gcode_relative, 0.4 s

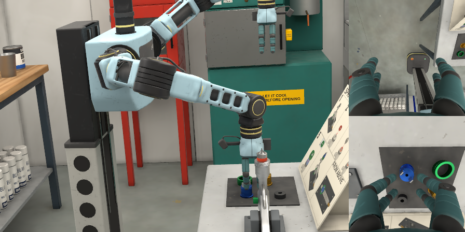R 457 -279 50, 0 0 -100, -7 100 0, 40, tips 18 -28 131, 19 28 131, -19 28 131, -19 -28 131. L 496 223 344, 0 0 -100, 0 -100 0, 112, tips 19 66 131, 19 -66 131, -19 -66 131, -19 66 131. Base. Camera 552 -1808 693, -19 94 -28, 98 17 -7

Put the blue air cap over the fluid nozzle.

T1 G91 G1 X0.0 Y-0.1 Z-8.8
